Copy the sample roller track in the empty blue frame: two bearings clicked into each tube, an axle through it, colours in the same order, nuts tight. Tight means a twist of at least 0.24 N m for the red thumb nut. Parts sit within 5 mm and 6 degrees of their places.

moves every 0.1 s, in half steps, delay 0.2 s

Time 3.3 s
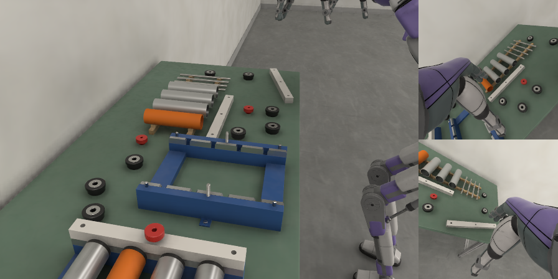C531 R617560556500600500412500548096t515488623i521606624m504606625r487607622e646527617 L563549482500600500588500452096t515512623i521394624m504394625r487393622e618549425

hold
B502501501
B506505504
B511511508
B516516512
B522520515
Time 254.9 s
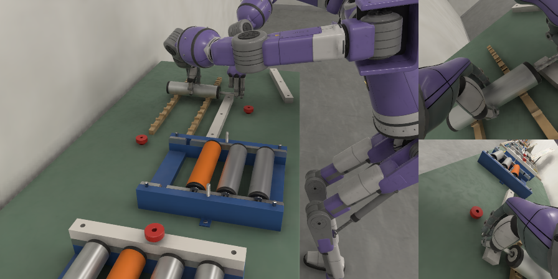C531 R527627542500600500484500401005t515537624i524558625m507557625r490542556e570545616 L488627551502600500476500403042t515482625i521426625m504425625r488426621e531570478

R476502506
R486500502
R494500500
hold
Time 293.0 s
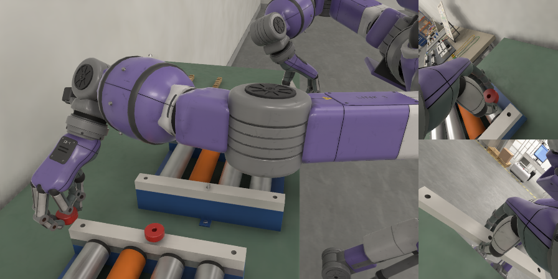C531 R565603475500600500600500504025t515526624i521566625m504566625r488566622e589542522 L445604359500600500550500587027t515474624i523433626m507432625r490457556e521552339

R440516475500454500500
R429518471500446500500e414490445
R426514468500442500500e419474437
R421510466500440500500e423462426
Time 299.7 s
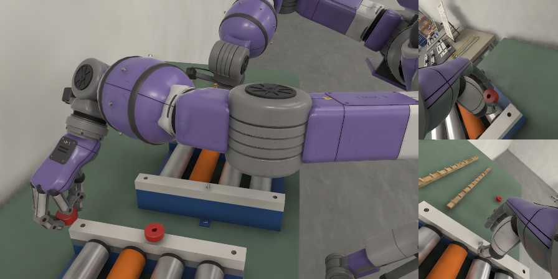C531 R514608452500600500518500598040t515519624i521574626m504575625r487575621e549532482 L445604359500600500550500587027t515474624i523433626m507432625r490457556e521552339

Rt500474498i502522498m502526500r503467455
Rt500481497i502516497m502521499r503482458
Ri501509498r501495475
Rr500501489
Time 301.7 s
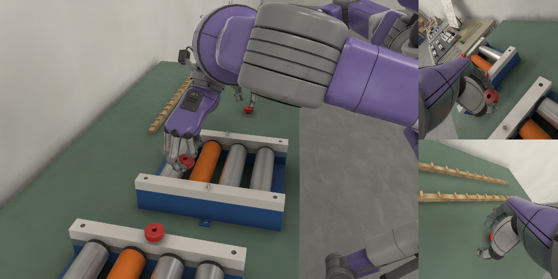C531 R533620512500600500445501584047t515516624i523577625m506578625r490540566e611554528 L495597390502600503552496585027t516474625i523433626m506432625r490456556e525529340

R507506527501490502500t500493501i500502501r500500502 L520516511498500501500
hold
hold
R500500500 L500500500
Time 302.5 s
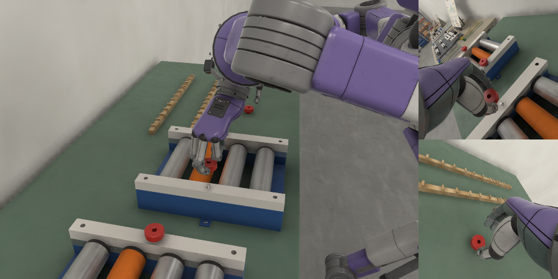C531 R537623525500600500433500574046t515516625i524577626m506578626r490540566e625558527 L504602395500600500553500585027t516474625i524433625m506432625r490456556e524530347

R498530501
R498530501
R500526500t500504500i500497500m500497500
R502520499t500505499m500498499r500500499
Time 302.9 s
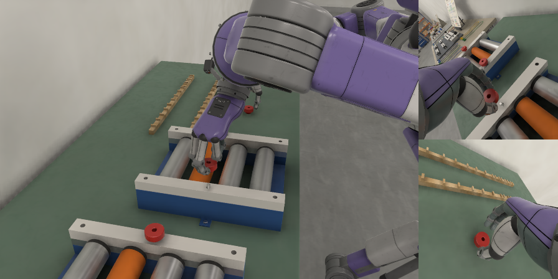C531 R537629525500600500433500574047t515516625i524577626m506578626r490540566e624558528 L504602395500600500553500585027t515474624i524433625m506432625r490456556e524530347

R500516500t500509499i500496499m500496499r500500498
R500510500t500501500i500499500m500499500r500499500
Rt500504500i500497500m500497500r500500499
Rt500497500i500501500m500500501r500500501
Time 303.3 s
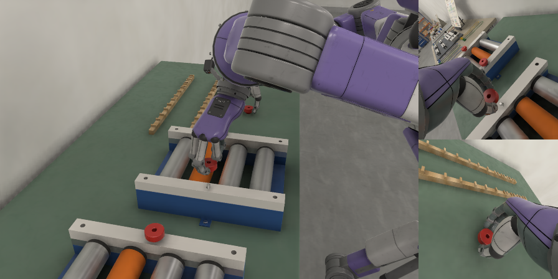C531 R537633525500600500433500574036t515523624i523573625m506574625r490540565e622558528 L504602395500600500553500585027t515474624i524433625m506432625r490456556e524530347

Rt500498500
Rt500501500i500497500m500498500
Rt500504500m500494499
Ri500495500
Rt500503500i500495500m500495500
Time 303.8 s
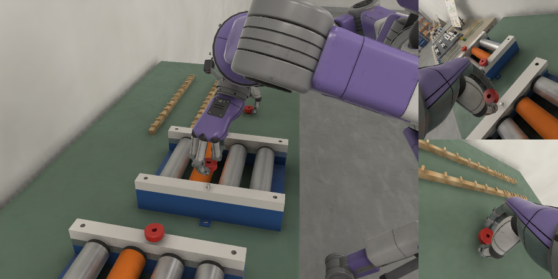C531 R537633525500600500433500574035t515522624i523572625m506572625r490540566e622558528 L504602395500600500553500585027t515474624i524433625m506432625r490456556e524530347

Rt500498500i500495500m500501500
Ri500495500
Rt500504499i500499499m500498499
Rt501511498i500499499m500495499r500500497
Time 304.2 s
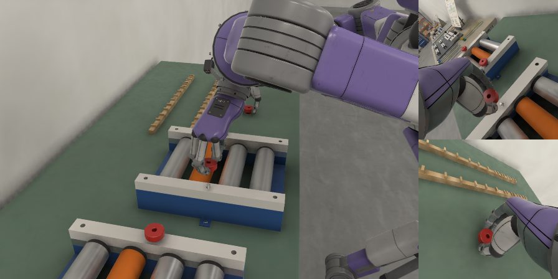C531 R537633525500600500433500574031t515522624i524566626m506570625r490540566e622558528 L504602395500600500553500585027t515474624i524433625m506432625r490456556e524530347

Rt501508499i500500499m500497500
Ri499498500m500498500r500500497
Rt500506499i499496499m500496499r500500497
Rt500507499
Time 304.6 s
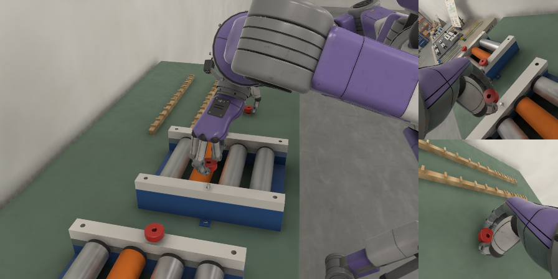C531 R537633525500600500433500574028t515525624i524568625m506568625r490540563e622558528 L504602395500600500553500585027t515474624i524433625m506432625r490456556e524530347

Rr500500497
R499496498t501509498i500495499m500495498r500500497 L500504500
R498478494499496498500 L500520500
R496458484500490500500t501510498r500501498 L500534500
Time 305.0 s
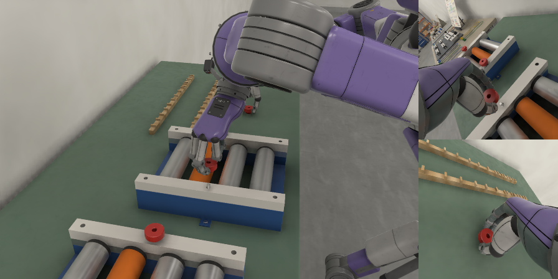C531 R537633525500600500433500574028t515525624i524567625m506568625r490540559e622558528 L504603395500600500553500585027t515474624i524433625m506432625r490456556e524530347

R487450453500476500500r500501498 L500524500
R477450425500460500500i499495499
R470456404500448500500m500495499r500501499
R468462394500444500500t501512498
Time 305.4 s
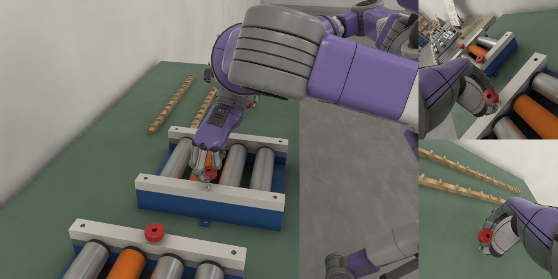C531 R535624517500600500424500565027t515525624i524567625m506568625r490541557e623558528 L504607395500600500553500585027t515474624i524433625m506432625r490456556e523533348

R469466391499442498500t501512497i499494498m500494498r500502499
R469466390499440498500
R467464390498440501500
R469464390498442501500i499494499e433470491 Le500500500
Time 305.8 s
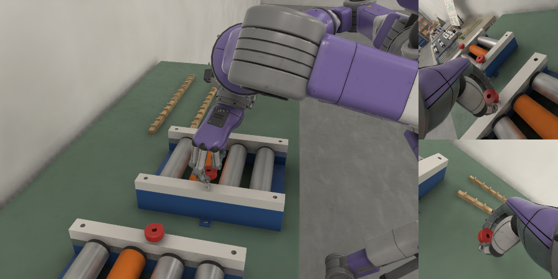C531 R527615491501600501402501521027t515525624i524566625m506567625r490543556e613554528 L504607395500600500553500585027t515474624i524433625m506432625r490456556e523533348

R469466391498442501500e427464485
R469466390498442501500
R471472400500446500500
R474480413500454500500
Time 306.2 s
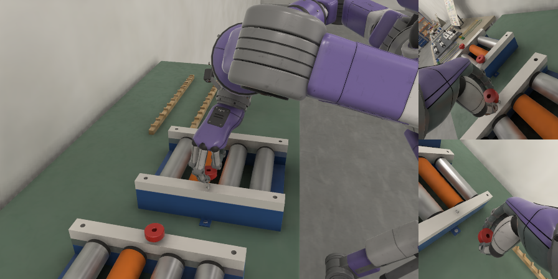C531 R520607467500600500403500477027t515525624i524566625m506567625r490543556e597547525 L504607395500600500553500585027t515474624i524433625m506432625r490456556e523532348

R480500437497466499500
R488518462497478499500
R494516481498488501500 L501500502
hold
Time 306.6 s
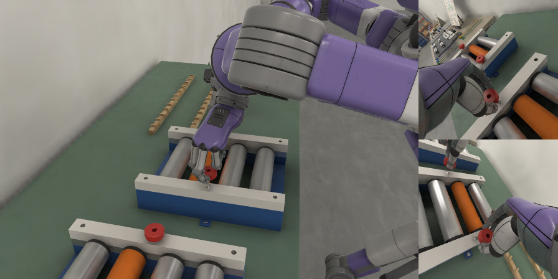C531 R516606452501600500413501451027t515525624i524566625m506567625r490543556e585545520 L504607395500600500553500585027t515474624i524433625m506432625r490456556e523533348

R500502500
hold
L500502500
R500506500 L500506500
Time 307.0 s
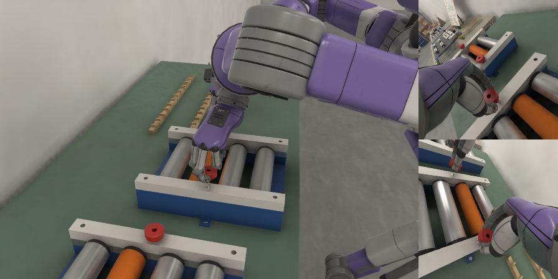C531 R516607451500600500414500450027t515525624i524566625m506567625r490543556e584546520 L504607395500600500553500585027t515474624i524433625m506432625r490456556e523533348

R500510500501500502500 L500510500
R500512500503500503500e497498499 L500512500502500499500
R500512500e497496499 L500512500
R498510501 L500510500
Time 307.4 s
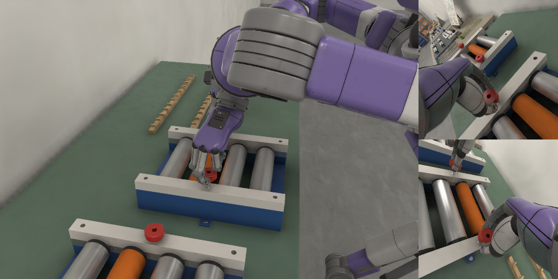C531 R516609452499600500414500450027t515525624i524566625m506567625r490543556e584546520 L504609396500600500553500585027t515474624i524433625m506432625r490456556e523533348

R500508500 L500508500
R500508500 L500506500
R500506500 L500506500
R500506500 L500506500
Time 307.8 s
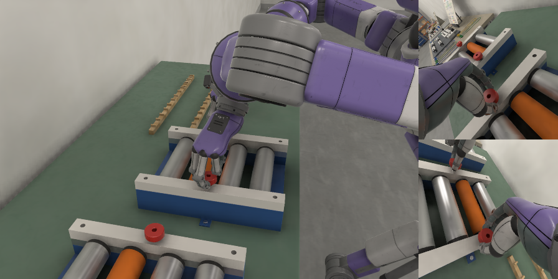C531 R515611452499600501414500450027t515525624i524566625m506567625r490543556e583546520 L504611396500600501553499585027t515474624i524433625m506432625r490456556e522535348

R500506500 L500504500
R500504500 L500504500
R500502500 L500504500
hold
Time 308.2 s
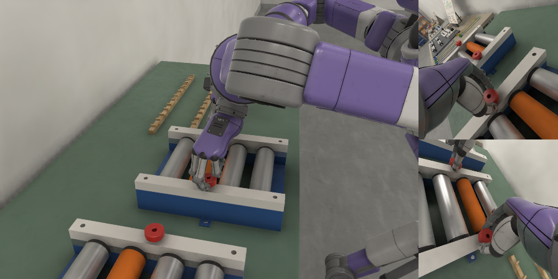C531 R515612452499600501414500450027t515525624i524566625m506567625r490543556e583547520 L504612396500600501553499585027t515474624i524433625m506432625r490456556e522536348

hold
R498502501500524500500t503520495i498491498m499491497r500499501 L500502500500524500500t501480494i498512497m500507498e503490488
R500502500501550502500t503527491i498487496m499487495 L500502500500552500500t502472490i498516495m500510496
R500502500499574503500t503528491 L500502500500576500500m500511496
R498502501498594501500i498486496m500486495r500501500 L500502500502594499500i497517495e518486429
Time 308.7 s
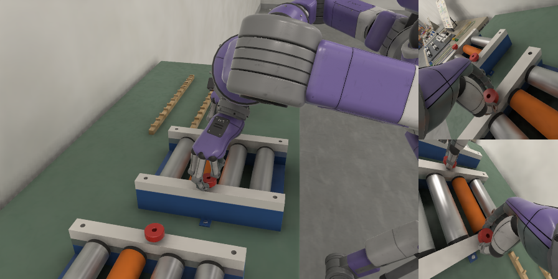C531 R515612452499600501408500461026t516525624i524566625m506567625r490543556e583547520 L504612396500600501563499578026t515474624i524433625m506432625r490456556e523535348

R497502499498602501500 L500502500502602499500i497517495
R497502499499602503500m500487495e416498440 L500502500501604502500t504472491e530498407
R498502501501604502500 L500502500503606501500e537524391
R498502501501604502500 L500502500502606499500
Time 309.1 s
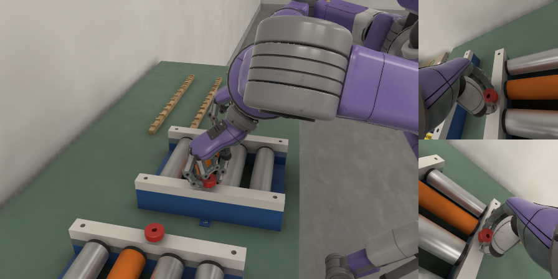C531 R515613452499600500407499537025t515526624i524565625m506566625r490543556e568548511 L504612396501600501600499509025t514473624i524434625m507432624r490456556e528532329

R499502498500600500500e430478421 L500504500502602499500
R500502500500596500500 L500504500502598499500
R500502500503582501500e461444428 L502502499503582501500t506472490e524488470
R500502500500566500500e474434437 L500504500503564501500
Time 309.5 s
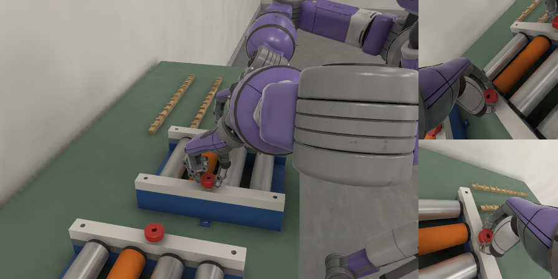C531 R515613452498600500450499587025t514526624i524565625m506566625r490544556e556547499 L504612396501600500583499444025t513473624i524434625m507432624r490456556e534536313

R500500500500558500500e482460453 L500504500502556499500e504492498
R498500501500556500500t505528491e486476461 L498502501500554500500e499526492
R498502501500556500500e488484466 L498502501500556500500e496554484
R498502501498556501500 L500504500502558499500e491570489
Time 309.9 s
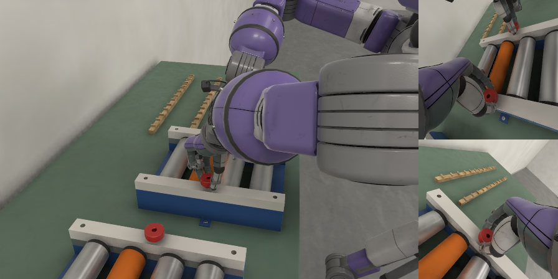C531 R516613452498600501498499600025t514526624i524565625m506566625r490544556e550537486 L504612395500600500545500411025t514473624i524434625m507432624r490456556e538533310

R498500501498560501500 L501504502502562499500e486570497
R498502501498572501500 L501502502500574500500e478574516
R498502501498588501500 L501504502499592498500
R498502501498598501500 L501504502501602497500
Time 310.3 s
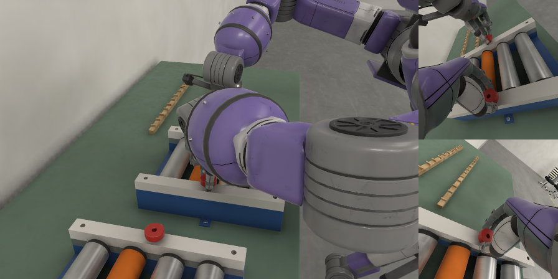C531 R516613452498600501542500591025t515526624i524565626m506566625r490544556e547537481 L504612395500600501502501400025t515474624i524434625m507433624r490456556e536546307

R498502501498602501500 L501502502502604499500e456522575
R500502500499604503500 L503502501500604500500
R498502501497602503500 L503504501500604500500e460504591
R498502501496602502500e520510542 L503504501499606498500
